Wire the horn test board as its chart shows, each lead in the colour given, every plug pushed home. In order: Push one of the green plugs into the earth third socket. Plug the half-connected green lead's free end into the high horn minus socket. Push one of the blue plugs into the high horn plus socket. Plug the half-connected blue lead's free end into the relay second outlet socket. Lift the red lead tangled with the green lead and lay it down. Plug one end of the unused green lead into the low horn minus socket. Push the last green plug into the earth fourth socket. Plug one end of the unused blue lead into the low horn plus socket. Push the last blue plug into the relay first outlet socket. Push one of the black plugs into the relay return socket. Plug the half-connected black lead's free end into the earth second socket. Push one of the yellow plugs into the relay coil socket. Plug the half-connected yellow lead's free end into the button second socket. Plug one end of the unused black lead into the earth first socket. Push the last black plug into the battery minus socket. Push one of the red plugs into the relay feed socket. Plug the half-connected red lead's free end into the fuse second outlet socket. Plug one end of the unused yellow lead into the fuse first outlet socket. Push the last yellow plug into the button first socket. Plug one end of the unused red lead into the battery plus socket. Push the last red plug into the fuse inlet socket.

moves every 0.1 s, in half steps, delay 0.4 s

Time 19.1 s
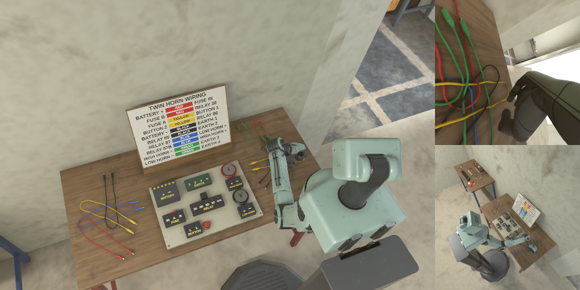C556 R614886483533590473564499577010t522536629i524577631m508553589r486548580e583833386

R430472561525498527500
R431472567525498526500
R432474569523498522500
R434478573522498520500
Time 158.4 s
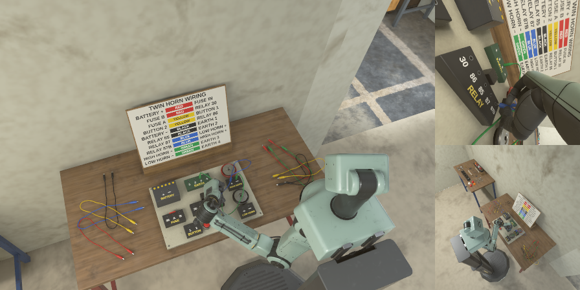C556 R519879434556578527465492593000t523542629i525565631m509554575r486552567e577854355

R491500496504502487500
R488500495505502484500i501494497
R488500495505502484500
R490500494505500484500i501495498
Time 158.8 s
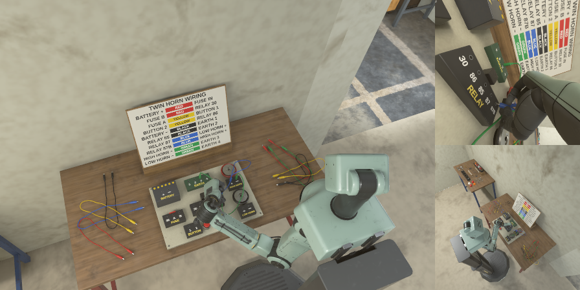C556 R519879434557577528465492593000t522542629i525565631m509554575r486552567e576854355

R490500494506500486500t501506498i501494497
R488502495506502486500t501505498i501495497
R489502497504502487500t501506498i501494497
R493502499502500490500t501507497i501493496
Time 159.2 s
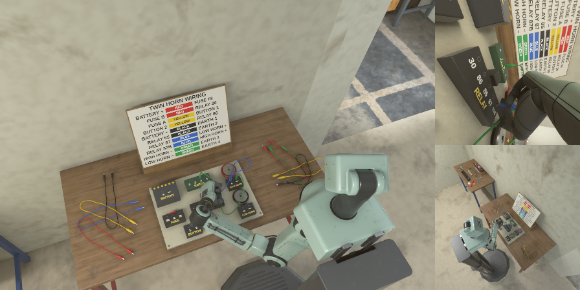C556 R517878433567568530465492593000t522542629i525565631m509554575r486552568e571853357

R497502499t501508496i501492495
R500502500500500500500t501509496i501491495
Rt502508496r500500499
Rt502511495i502489494m500500501r499500500
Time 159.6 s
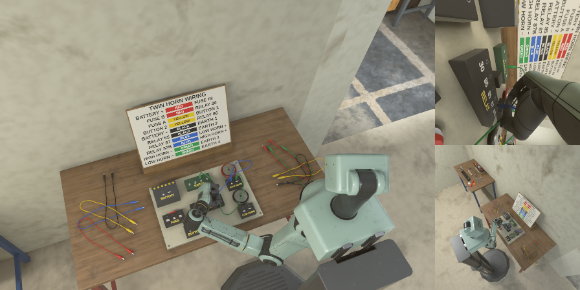C556 R516878432573560532465492593000t522543629i525566631m509554575r486552568e567852358

Rt503518491i504482489m500500502r500500501
R500500500t504524486i505477484
R501500497m499500500
R502502495t504525485i506476483m500500499r500500499
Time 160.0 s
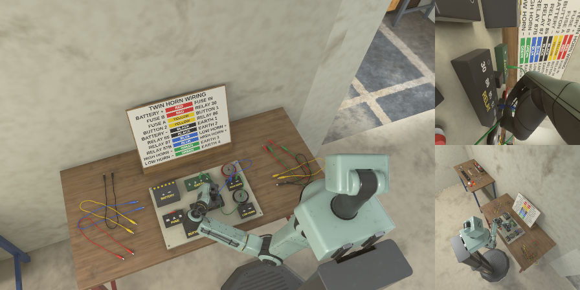C556 R516878432573560532465492593000t522543629i525565631m509554576r486552567e567852358

R502502495501500497500
R501502497503500492500
R501504502504502491500
R501504506503502492500
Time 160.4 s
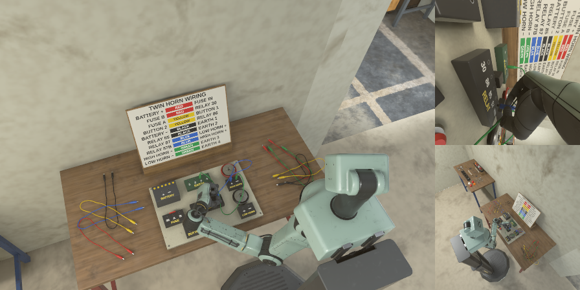C556 R516878432573560532465492593000t522543629i525566632m508554576r486552568e568852357

R500504504
R501504502
R502504499497498504500
R503504496497498508500
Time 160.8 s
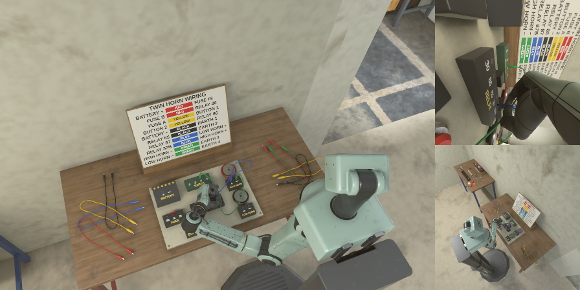C556 R516878432577555533466492594000t521544629i525565632m509554576r486552567e566852358

R500504500497500508500
R498506501497500506500
hold
R497506499499500503500
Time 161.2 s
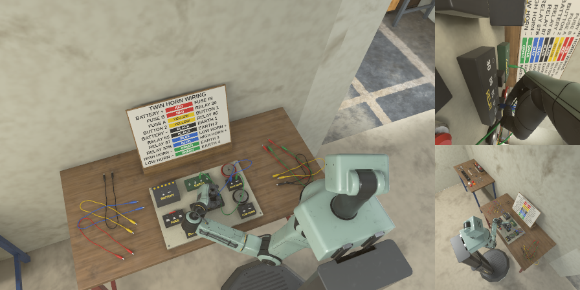C556 R516879432575557533465492593000t522544629i524566632m509554576r486552567e567852358

hold
hold
hold
hold
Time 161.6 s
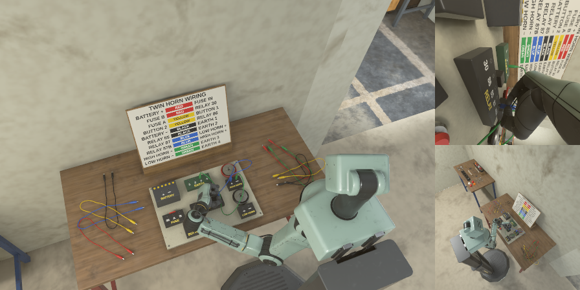C556 R516879432573560532465492594000t521544629i524566632m509554576r486552567e568852358

hold
R497506499
R497510499
R499512498
R501514497
R501514497
R502514499
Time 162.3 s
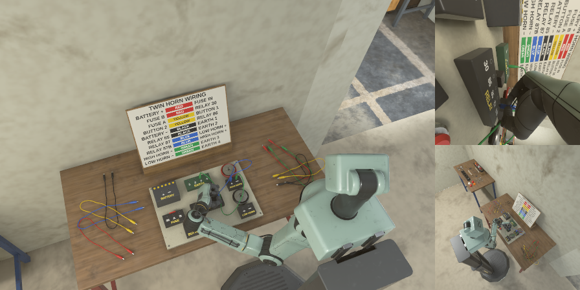C556 R516879432573560532465492594000t521544629i524566633m509554576r486552567e568852358

R500516500
R500518500
R499518498
R498518496
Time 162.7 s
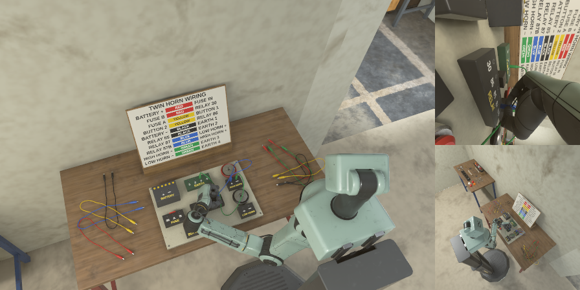C556 R516880432573560532466492593000t520544629i524566633m509554576r486552567e568852357

R501516497i506474481
R502516499
hold
hold
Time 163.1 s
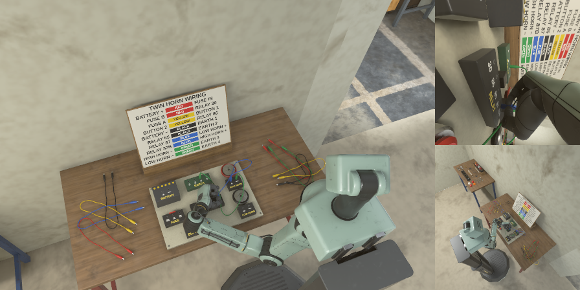C556 R516881432573560532466491594000t519544628i524566633m509554576r486552567e568852357

R502508499
R500500500
R500496500
hold
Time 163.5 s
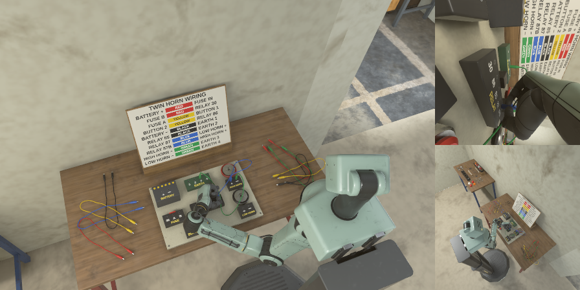C556 R516881432573561532466491594000t518544628i524566633m509554576r486552567e568852357

hold
R499500498i506475481
R499504498t505517490i504483487m500499503r500499503
Rt503504497i501498494m499500507r500499506
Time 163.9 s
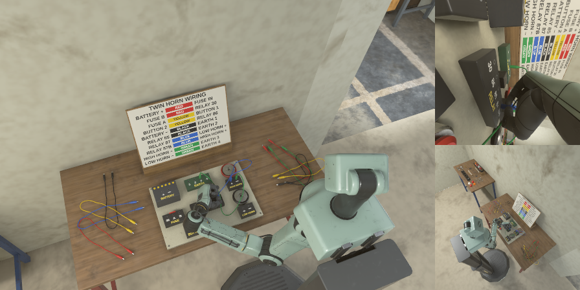C556 R516881432573560532465492594000t520544629i525566633m509554576r486552567e568853357

Rt503494499i499509497m499499512r500496509
Rt503491501i499510498r500497508
Rt502491501i499510500r500499506
R497496499t500496501i499504501m500500502
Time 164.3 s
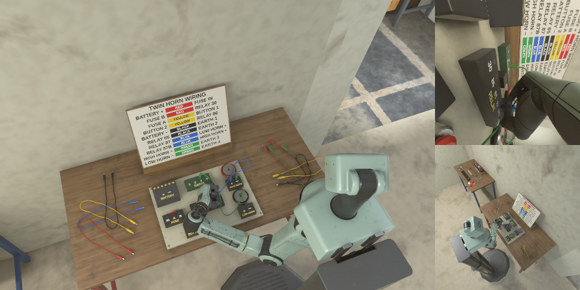C556 R516881432573560532466492594000t520544628i524567632m508553579r486551571e568852357

R495490498i500500501
R489478497499500503500t499501500
R481466494497500508500t500501500i500499500
R478452493496498513500
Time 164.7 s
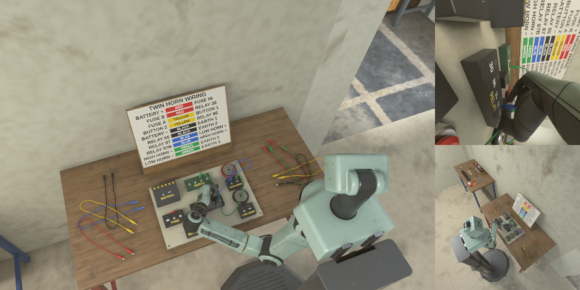C556 R516881432573560532465492594010t523536629i523577630m508553589r486548579e568852357

R480444492494498514500
R486454494495500512500
R489470497496500509500
R495486498
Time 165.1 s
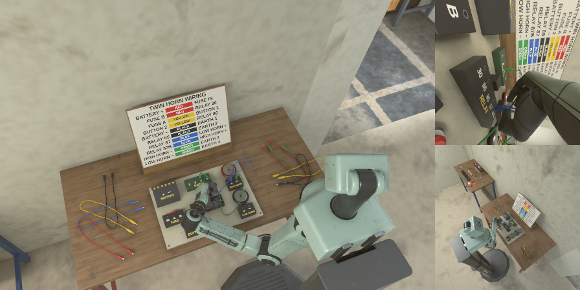C556 R512874430569565532465492593009t522537629i523577631m508552589r486548580e566852358

hold
hold
R505490504500502500500
R510478511500504500500
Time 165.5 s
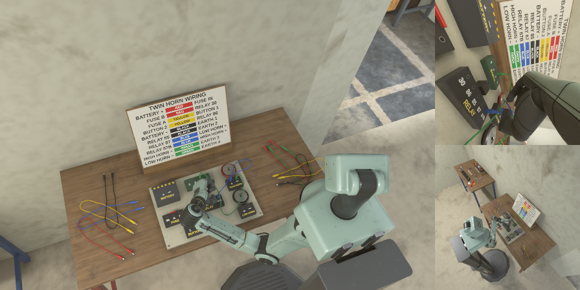C556 R509867429564571530465493593009t522537629i523577631m508552589r486548580e563852359

R519462519498506501500
R528452528498510501500
R540452542497516504500
R551460555495520507500
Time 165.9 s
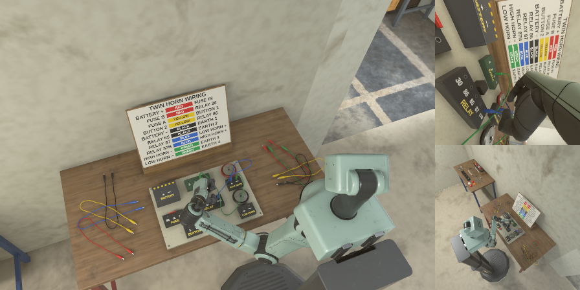C556 R510864430565571529467493594009t522537629i523577631m508552589r486548580e563851359

R563476564494524510500
R569488572495526512500
R574496574496528513500
R574500574497528515500
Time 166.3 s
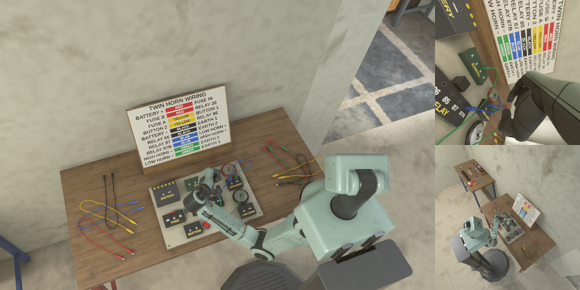C556 R519855439565574519477495597009t522537629i523577631m508552589r486548580e560850364

R574500574497528515500
R575500576498528517500
R574500577499528521500
R575500576500528522500
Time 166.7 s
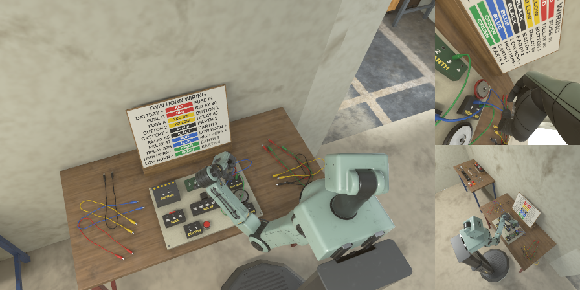C556 R534854454559581503499498600009t522537629i523577631m508552589r486548580e560849373

R574500574503528528500
R574502574508528532500
R576502573509528536500
R576500573512530536500
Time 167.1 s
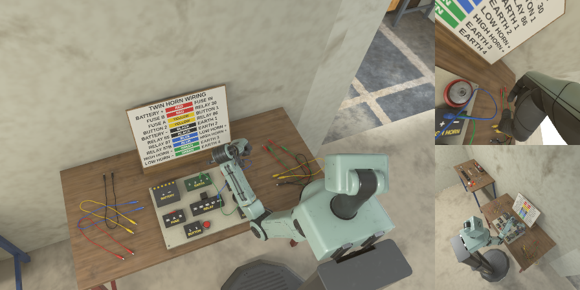C556 R550854470545589489520502598009t522537629i523577631m508552589r486548580e562846385

R574502574515530537500
R574504572518530538500
R569514568519530537500
R564528562521528536500
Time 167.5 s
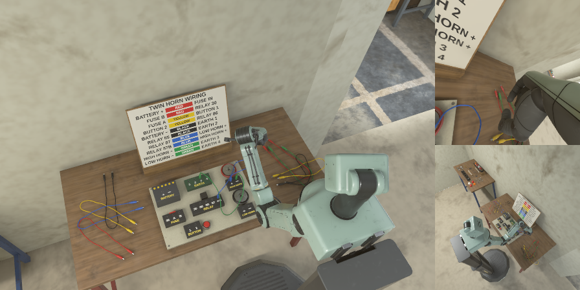C556 R565854486518598487541505591009t522537629i523576631m508552589r486548580e570843396

R554548553522524534500
R546564546523522531500
R540580538524520528500
R533590533523518527500
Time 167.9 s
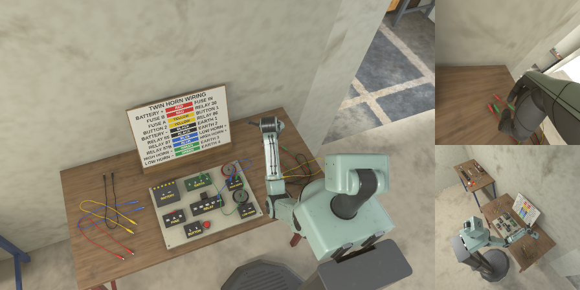C556 R579858502488599498558508581009t522537629i523577631m508552589r486548580e579841401

R526588525520514521500
R520576521517512516500
R511560512513508511500
R504544507508504507500
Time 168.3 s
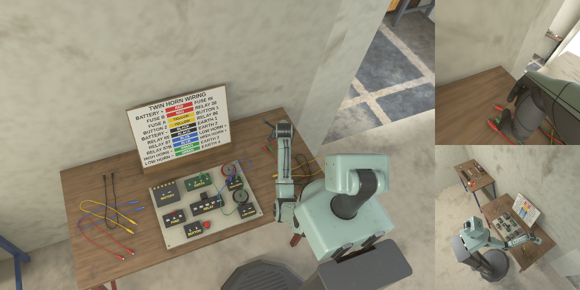C556 R588873512467593516567511573009t522537629i523577631m508552589r486548580e586844395

R499528503
R497514499502502499500
R499506498
hold
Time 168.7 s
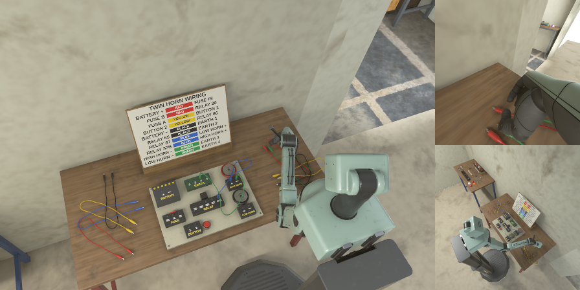C556 R591886516460588526570511570009t522537629i523577631m508552589r486548580e588846391

hold
R496506502
R494512505500498500500
R491518509500496500500
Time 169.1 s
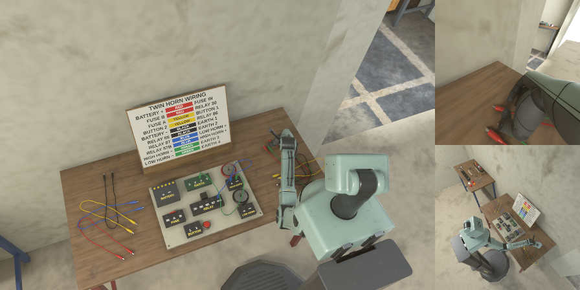C556 R591888516461588527571510570009t522537629i523576631m508552589r486548580e587846391

R491522509
R492522506500498500500
R495520503
R498516501
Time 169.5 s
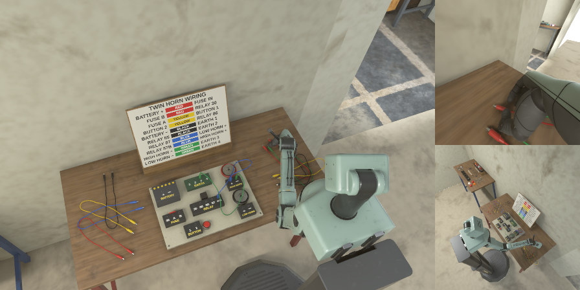C556 R590890517460588527570510571009t522537629i523576631m508552589r486548580e587846392

R500510500
hold
R501506497
hold
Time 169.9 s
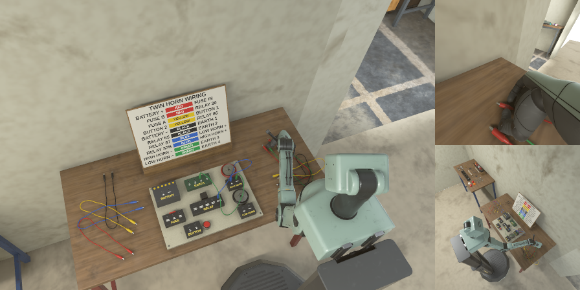C556 R588895518460588526569510571008t523537629i523576631m508552589r486548580e587846392

Rt499499500
hold
hold
R499506498
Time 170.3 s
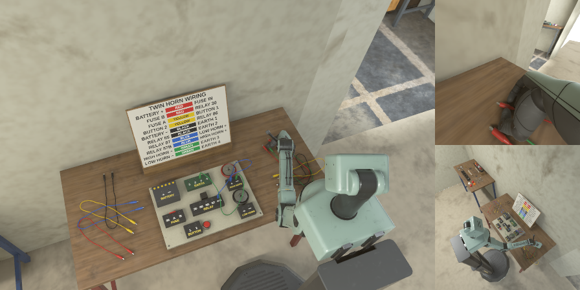C556 R589895518460588527569510571008t523537629i524576630m508552589r486548580e587846392

hold
hold
Rt500501500
Rt500502500i500499501
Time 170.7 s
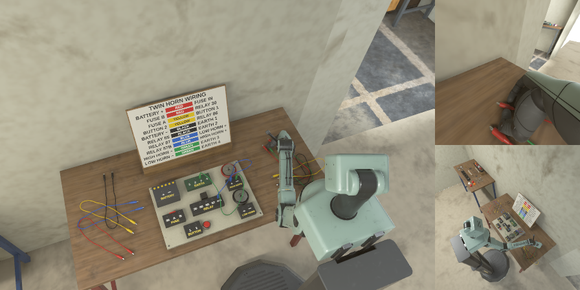C556 R589895518460588527569510571009t522536629i524576630m508552589r486548580e587846392

Rt500505500i500496501
hold
Ri500495500
Ri501495500
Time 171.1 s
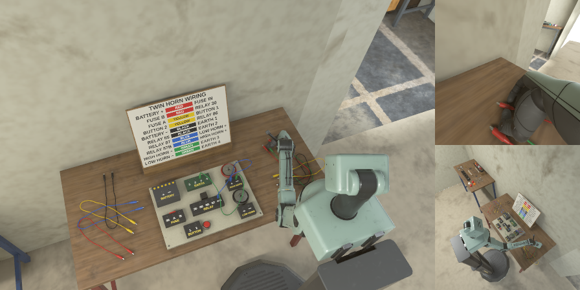C556 R589895518460588527569510571008t522537629i524576630m508552589r486548580e587846392

Rt500502500i501495500
Rt500503500i501495500
Rt499504500i500495500
Rt499500500i499500500
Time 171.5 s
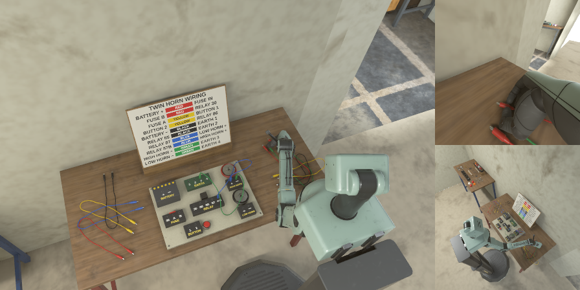C556 R588895518460588527569510571001t523541629i524570630m508552589r486548580e587846392

Rt500502498i500498498m500500499r500500499
Rt501504497i501496497m500500496r500500496
Rt500505497i501495497
Rm500500496r500500496
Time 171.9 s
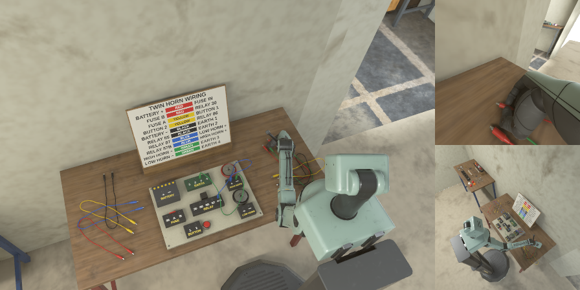C556 R588895518460588526569510571000t522542629i525566631m508552589r486548580e587845392

R501500497t500505498i501495498m500500496r500500497
R501498497m500500496r500500497
R500492500t500504499m500500496r500501497
R500484500t499502499i500497498m500500496r500501497
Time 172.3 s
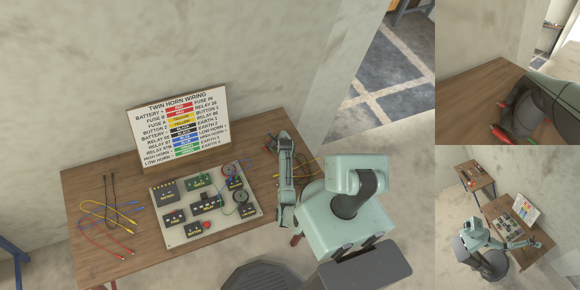C556 R588895518460588526569510571000t523543628i525566630m508553585r486548575e587846392

R500478500t499502500i500498499m500501497
R500474500m500501500r500501499
R500470500m500500501r500501500
R500470500t501502499m500500502r500500501
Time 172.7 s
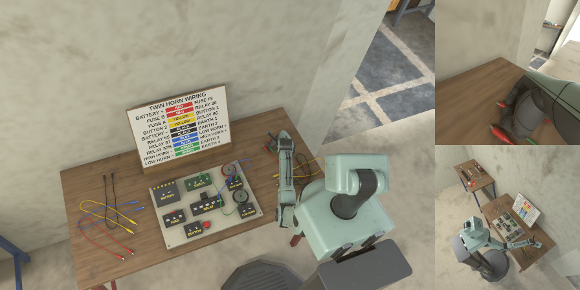C556 R588893518460588526569510571000t523543628i525566631m508553580r486549571e587846392

R500476500
R500484500
R500492500
hold
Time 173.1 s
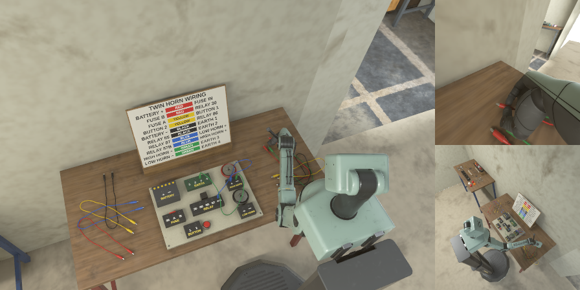C556 R589887518460588526569510571000t522543629i525567631m508553580r486550571e587845392

R500500500i501496498
hold
R500498500t500503499
R503492496504500503500t500504499i501496498m500500499r500501499
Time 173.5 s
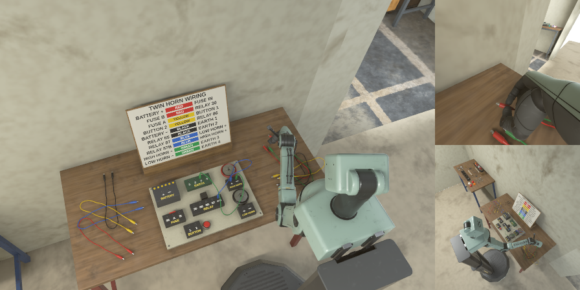C556 R589885518460588526569510571000t523543629i525567631m508553580r486550571e587845393

R505482493508500507500t500505498m500500498r500501498
R511470486516500514500i500495497m500500497r500501498
R515458481524500519500r500501498
R520446474531500525500i501494497m500501498
